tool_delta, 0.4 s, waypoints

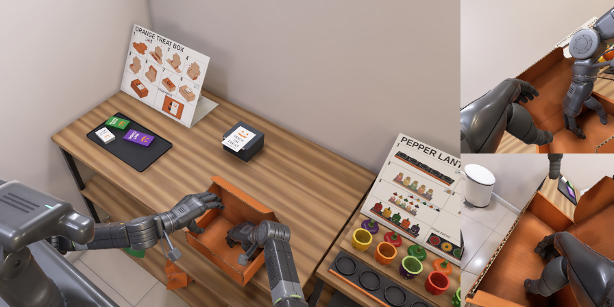R 26 1141 637, 1 100 0, -72 0 69, 55, tips 15 12 125, 21 83 125, 4 81 125, -13 82 122, -27 85 109. L -64 987 656, 47 82 33, -61 57 -55, 76, tips 15 -1 125, 21 -92 126, 4 -92 126, -13 -92 121, -28 -94 108. Base. Camera 1958, 0 74 68, 100 1 0

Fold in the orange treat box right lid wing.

R503492516504501500496t500500500i499492500m500500501l500499500 L496514534466495499500t500500500i500500500m500499500r500499500l500500500 B500500500
